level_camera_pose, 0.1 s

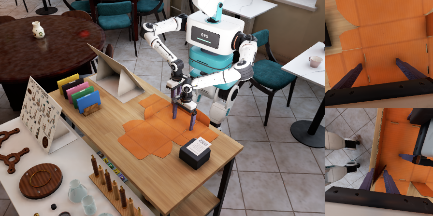R 91 1089 1373, 0 100 0, -72 0 -69, 35. L 128 1128 1210, -6 100 -6, -68 0 73, 128. Base. Camera 1943, 0 64 77, 100 -1 0
R523772593500600500428500431035 L532782553494600494432500573128 B500500500

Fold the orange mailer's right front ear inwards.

R523767593500600500428500431035 L533785553498600492432504573128
